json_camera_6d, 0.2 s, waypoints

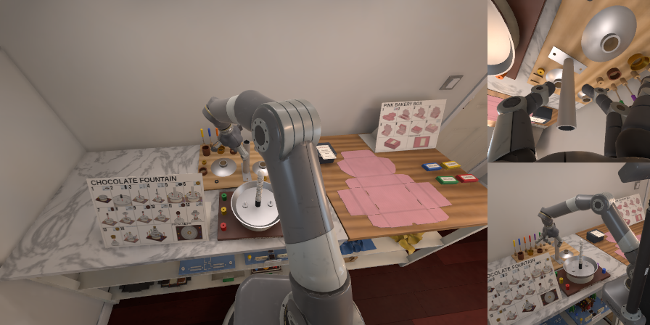R -22 -46 892, 27 51 82, -60 -57 56, 50, tips 0 -38 176, 30 125 157, 0 35 178, -30 125 157. Base. Camera 782, 0 -70 -71
{"arm": {"position": [-0.022, -0.046, 0.892], "rotation": [-0.749, 0.645, -0.151, -0.603, -0.569, 0.558], "gripper": 0.050, "thumb": [0.000, -0.038, 0.176], "index": [0.030, 0.125, 0.157], "middle": [0.000, 0.035, 0.178], "ring": [-0.030, 0.125, 0.157]}, "base": [0.000, 0.000, 0.000]}

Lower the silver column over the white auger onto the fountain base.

{"arm": {"position": [-0.019, -0.046, 0.895], "rotation": [-0.749, 0.645, -0.151, -0.603, -0.569, 0.558], "gripper": 0.050, "thumb": [0.000, -0.037, 0.176], "index": [0.030, 0.126, 0.156], "middle": [0.000, 0.035, 0.178], "ring": [-0.030, 0.125, 0.157]}, "base": [0.000, 0.000, 0.000]}
